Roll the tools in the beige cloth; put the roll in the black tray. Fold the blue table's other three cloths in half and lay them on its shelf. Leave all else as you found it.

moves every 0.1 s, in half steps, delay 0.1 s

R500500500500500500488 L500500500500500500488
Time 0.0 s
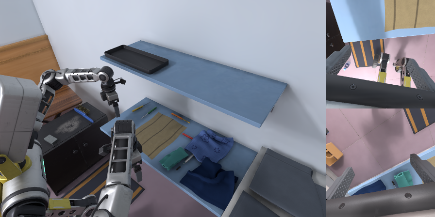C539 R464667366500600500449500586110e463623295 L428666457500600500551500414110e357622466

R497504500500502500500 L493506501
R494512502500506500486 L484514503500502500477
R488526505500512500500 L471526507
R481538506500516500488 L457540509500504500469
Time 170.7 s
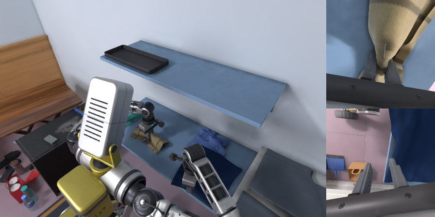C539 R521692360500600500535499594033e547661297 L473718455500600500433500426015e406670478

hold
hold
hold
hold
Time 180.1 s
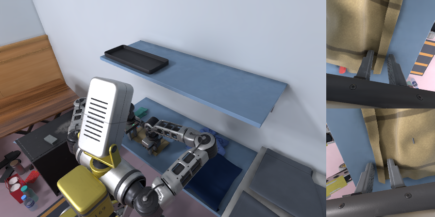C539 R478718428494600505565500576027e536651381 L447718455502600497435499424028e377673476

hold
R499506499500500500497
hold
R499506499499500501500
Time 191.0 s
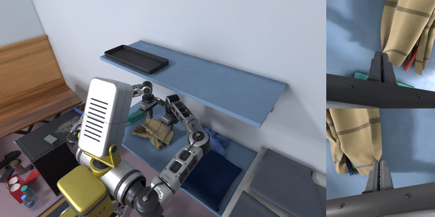C539 R503705457494600505565500576002e531652386 L473704484503600497435500424003e402667479

R512510513 L513510512
R516512518501500501500 L519514518
R519516521 L520516522501500501500
R520516522 L521518524
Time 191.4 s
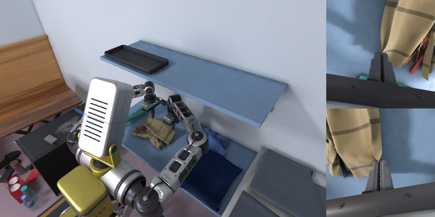C539 R506707460493600505565501576002e530654388 L476707487503600497435499424003e405668478

R521518521501500499500 L523518523
R519518521 L521518521501500499500
R516516518 L516516518
R513514515 L512516513
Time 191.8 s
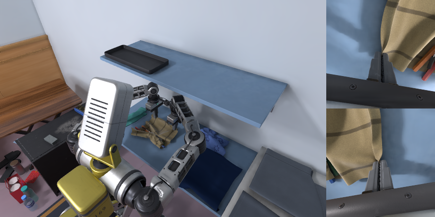C539 R511711465493600506565500576002e528657390 L481711492502600498435500424003e410669478

R511514512 L512514513
R511514512 L511514512
R511514512 L509516510
R509514510 L509516510
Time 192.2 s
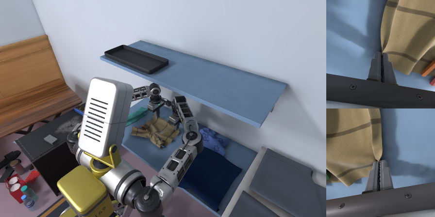C539 R513714468493600506565500576002e525659392 L483714495502600498435500424003e413670477

R508514509 L508512509
R507512507 L507510507
R504508507 L504508507
R503506503 L504506504
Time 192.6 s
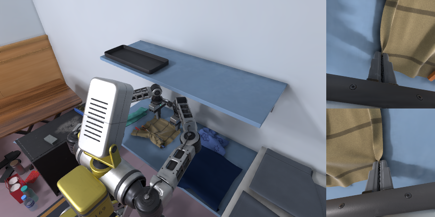C539 R515717469493600506565500576002e524661394 L485717497503600498435500424003e415671477

hold
hold
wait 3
L500502500
R501502501 L500504500
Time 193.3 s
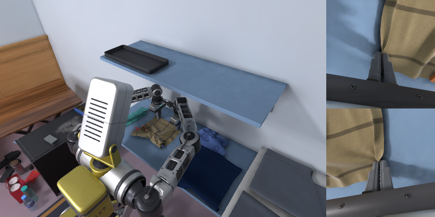C539 R515717470494600506565500576002e523662394 L486717497503600498435500424003e416671476

R501502501500500500510 L500504500500500500506
R500502503500500500506 L500502503
R502500506500500500504 L504500504500500500507
R505500506 L505500506
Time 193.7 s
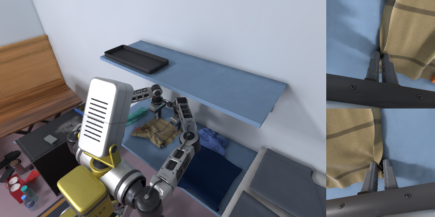C539 R515718470493600506565500576008e523662395 L485718497503600498435500424007e416672476

R505500506500500500513 L505498506500500500507
R505500506 L505500506
R505500506500500500507 L505502506500500500507
R505502506 L505502506
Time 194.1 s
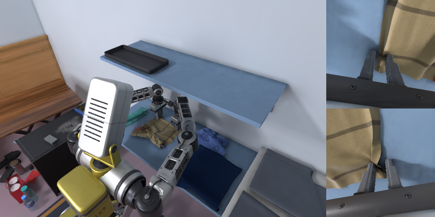C539 R516718471493600506565500576021e521663396 L487718499503600498435500424021e418671476

R502502506500500500507 L505502506500500500507
R505502506 L505500506
R505502506 L505500506
R503502503
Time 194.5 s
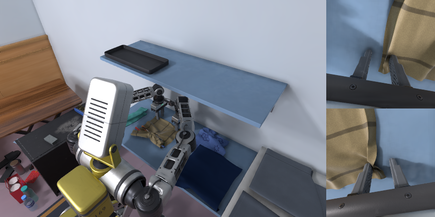C539 R517718473493600506565500576035e519663397 L488718500502600498435500424035e420671475

hold
hold
R500486500 L499486499
R500470497 L499468499
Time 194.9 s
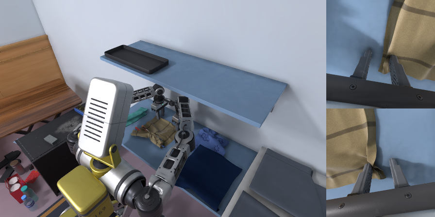C539 R518718473493600506565500576035e518663398 L488718500502600498435500424035e420671475

R499462496 L497460497
R500466497 L497466497
R501478499 L499480499
L500492500
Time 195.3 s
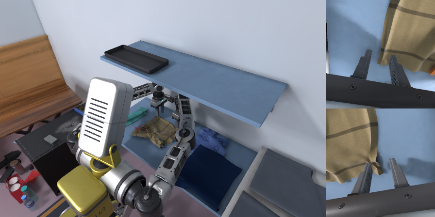C539 R518710472493600506565500576035e518660397 L488710500503600498435500424035e420668475

hold
hold
hold
hold
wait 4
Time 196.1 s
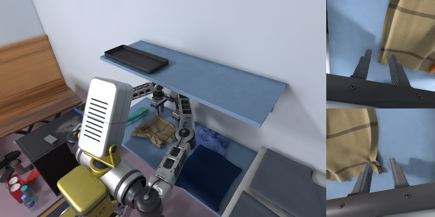C539 R518710472493600506565500576035e518659397 L488710500503600498435500424035e420668475

hold
hold
hold
hold
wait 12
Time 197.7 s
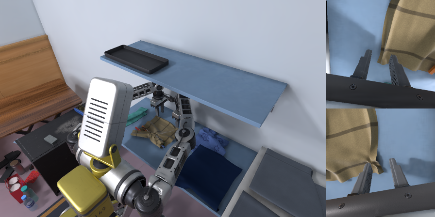C539 R518710472493600506565500576035e518659397 L488710500503600498435500424035e420668475

hold
hold
hold
hold
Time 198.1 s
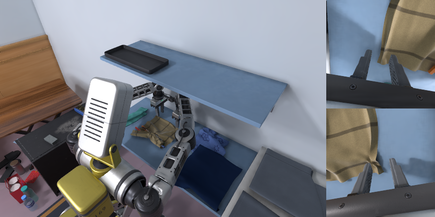C539 R518710472493600506565500576035e518659397 L488710500503600498435500424035e420668475

hold
hold
hold
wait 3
R494496490499500499500 L489496494500500500497
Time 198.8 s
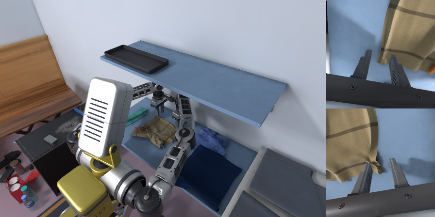C539 R518710472493600506565500576035e518659397 L488710500503600498435500424035e420668475

R486492478497500497496 L475492484501500501496
R478484463496500496500 L461486473
R472482450496500496500 L448482466501500501500
R468482443495500494500 L440482459501500501500e433494511
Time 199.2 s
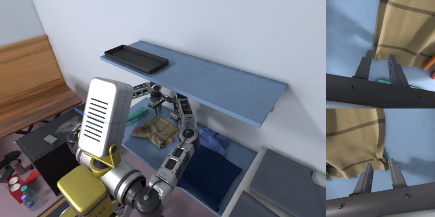C539 R515708468496600504565500576031e523657394 L483708497502600499435500424031e414668477

R464486441493500495496 L438484456501500504496
R462492442495500497500 L442492458
R464500444 L447500461499502501500
R461508441497502500500 L446508460499504501500
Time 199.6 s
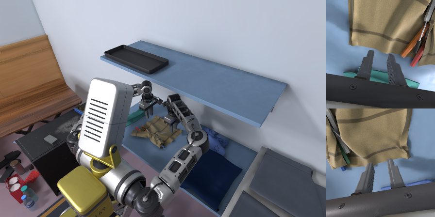C539 R507705455500600501565500576027e531652386 L470705487500600500435501424027e400668479

R459512438499504501497 L445516455500504500497
R458516441e521490476 L447520458
R462518445500502500500 L453518462499502501500
R471514459 L464514471
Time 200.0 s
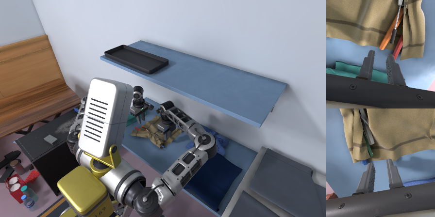C539 R498708442500600501567500574024e536650380 L458708478501600501433501426024e387670478

R480510472499502501500 L476512481499502501500
R491504487 L489506491
L497502497500500500497
R500500500 L500500500500500500497
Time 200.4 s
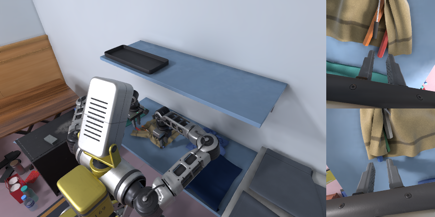C539 R494710435500600500568500574024e538650378 L452711474500600500432500426024e381671477

hold
hold
hold
hold
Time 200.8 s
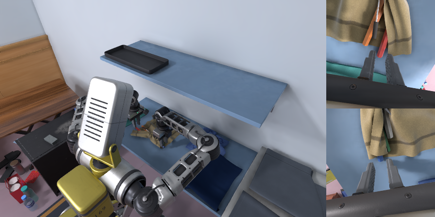C539 R494710435500600500568500574024e538650378 L452711474500600500432500426021e381671477

hold
hold
hold
hold
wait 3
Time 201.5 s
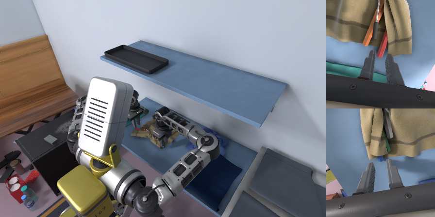C539 R494710435500600500568500574024e538650378 L452711474500600500432500426021e381671477

hold
hold
hold
hold
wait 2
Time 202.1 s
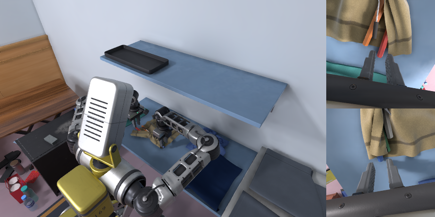C539 R494710435500600500568500574024e538650378 L452711474500600500432500426021e381671477

hold
hold
hold
hold
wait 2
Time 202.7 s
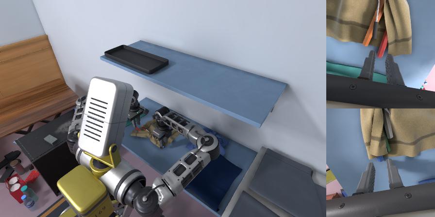C539 R494710435500600500568500574024e538650378 L452711474500600500432500426021e381671477

hold
hold
hold
hold
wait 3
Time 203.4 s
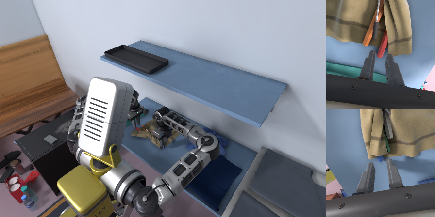C539 R494710435500600500568500574024e538650378 L452711474500600500432500426021e381671477

hold
hold
hold
hold
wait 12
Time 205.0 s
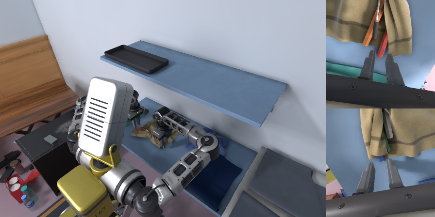C539 R494710435500600500568500574024e538650378 L452711474500600500432500426021e381671477

hold
hold
hold
hold
hold
